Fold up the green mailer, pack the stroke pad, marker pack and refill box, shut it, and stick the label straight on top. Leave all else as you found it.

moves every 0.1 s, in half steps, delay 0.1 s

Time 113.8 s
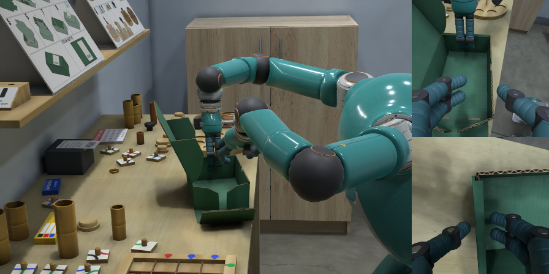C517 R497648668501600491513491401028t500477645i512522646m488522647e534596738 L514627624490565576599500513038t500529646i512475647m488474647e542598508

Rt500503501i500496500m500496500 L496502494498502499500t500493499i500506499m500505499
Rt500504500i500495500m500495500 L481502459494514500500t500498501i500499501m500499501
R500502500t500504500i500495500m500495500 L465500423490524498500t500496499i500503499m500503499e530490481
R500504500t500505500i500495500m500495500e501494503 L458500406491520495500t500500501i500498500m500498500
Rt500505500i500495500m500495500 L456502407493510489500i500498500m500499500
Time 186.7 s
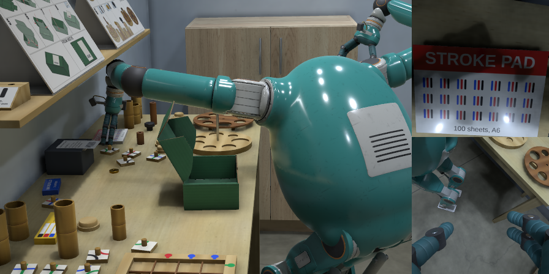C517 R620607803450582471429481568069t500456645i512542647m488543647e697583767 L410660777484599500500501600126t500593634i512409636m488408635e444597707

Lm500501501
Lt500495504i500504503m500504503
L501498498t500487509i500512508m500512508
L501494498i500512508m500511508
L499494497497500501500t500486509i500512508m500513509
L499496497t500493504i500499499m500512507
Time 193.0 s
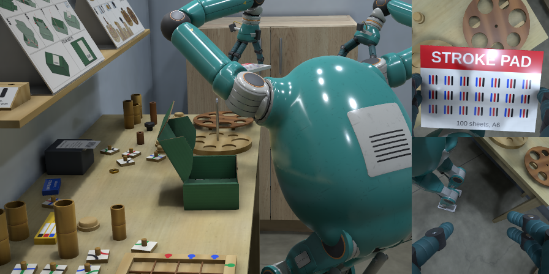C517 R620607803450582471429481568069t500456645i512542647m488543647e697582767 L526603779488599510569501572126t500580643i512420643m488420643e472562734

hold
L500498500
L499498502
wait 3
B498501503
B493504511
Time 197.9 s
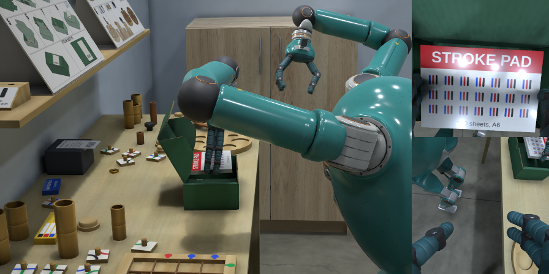C517 R561607723483582445402481501069t500456645i512542647m488543647e642582749 L497637643484599499501501600126t500580643i512420643m488420643e492579570

L491552501
L496556500
L498558499
L498556499
L498542499
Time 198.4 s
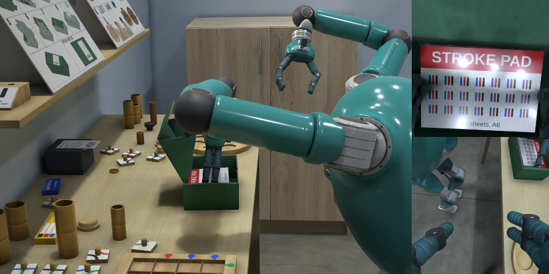C517 R561607723483582445402481501069t500456645i512542647m488543647e642582749 L495652643485599499501502600126t500580643i512420643m488420643e489588571

L500526500
L502510501
hold
hold
L500502500t500480507i500512505m500516506
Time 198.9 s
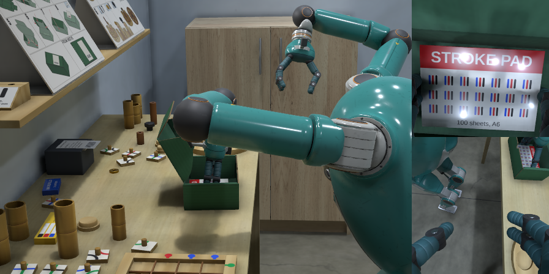C517 R561607723483582445402481501069t500456645i512542647m488543647e642582749 L495657643484599499500501600126t500581642i512419643m488419643e489590571

Lt500494503i500504502m500505503
Lt500501500i500499500m500499500
Lt500502499i500498499m500498499
Lt500503498i500497498m500497498
Lt500503497i500496497m500496497
Lt500507494i500494495m500494495
Lt500506495i500495496m500496496
Lt500504498
Lt500501500m500499499
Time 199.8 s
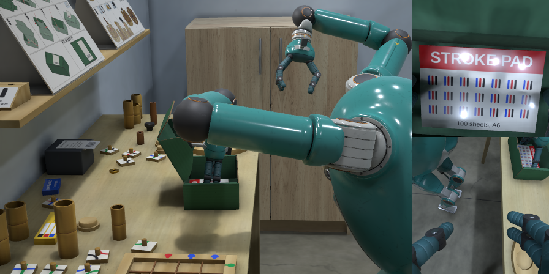C517 R561607723483582445402481501069t500456645i512542647m488543647e642582749 L495657643485599499501501600126t500588637i512413639m488413639e489590571

hold
hold
L500496500
L500478500
L500458500
L502450501e508468501
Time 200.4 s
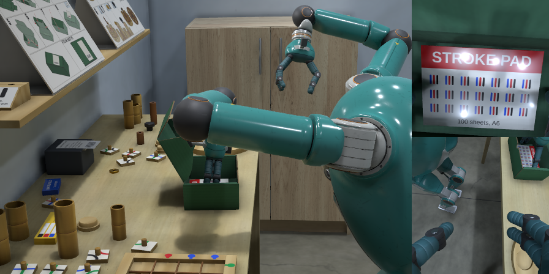C517 R561607723483582445402481501069t500456645i512542647m488543647e642582749 L495654643484599499501501600126t500589637i512412638m488412637e490587571

L502450501
L503450499
L501454498
L500472500
hold
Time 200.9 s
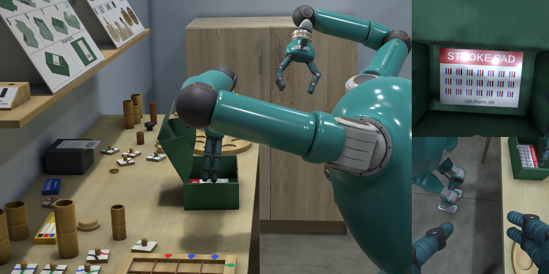C517 R561607723483582445402481501069t500456645i512542647m488543647e641583749 L496641643484599499501501600126t500589637i512412638m488412637e491581570

hold
hold
hold
L504484467499500502500t500502499i500498499m500498499
L508468433500500504500t500502499
L512470411500500506500t500502499
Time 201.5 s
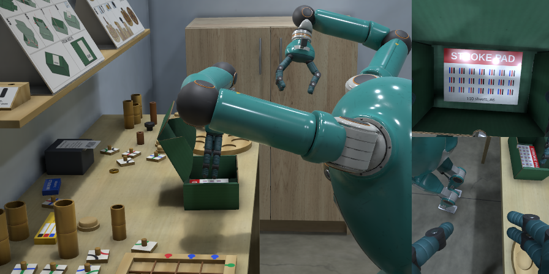C517 R561607723483582445402481501069t500456645i512542647m488543647e641583749 L496639641484599498501502600126t500589637i512412638m488412637e492580568

L513484402498500506500t500501499e520488405
L512490400499500504500e529490400
L512490400499500504500t500500499e536494396
L512490398498500506500e545498397
L512490400498500506500e554500401
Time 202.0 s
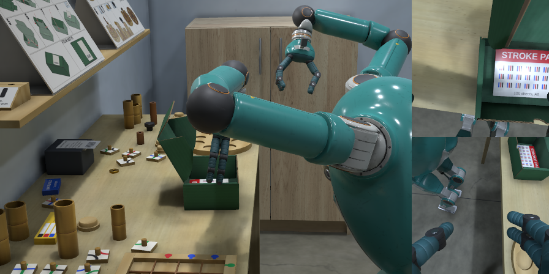C517 R561607723483582445402481501069t500456645i512542647m488543647e642583749 L499634614479598499501501600126t500591635i512410637m488410637e499577541

L500488402498500506500
L483488408499500504500
L450490433
L420490464499500502500
L403492485
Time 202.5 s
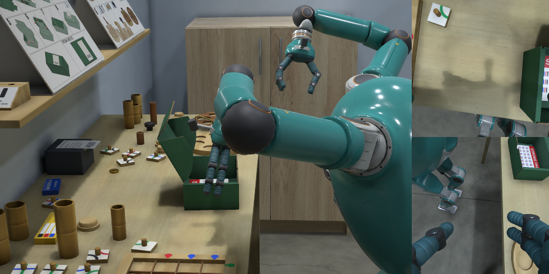C517 R561607723483582445402481501069t500456645i512542647m488543647e642583749 L495631590475597499501501600126t500591635i512410637m488410637e514580516

L398492494
L399492497
L399492497e475502527
L398492498e473498533
L398492498e472500535
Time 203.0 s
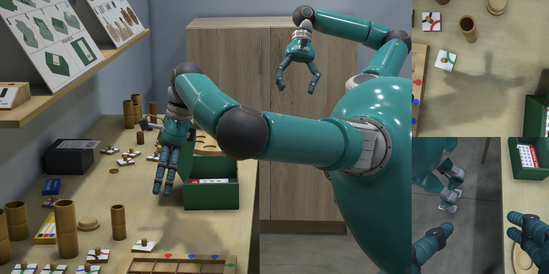C517 R561607723483582445402481501069t500456645i512542647m488543647e642582749 L468629587475597498501502600126t500591635i512410637m488410637e510582520

L398492498500500500500
L397492500
L400494510
L404496522
L408496541
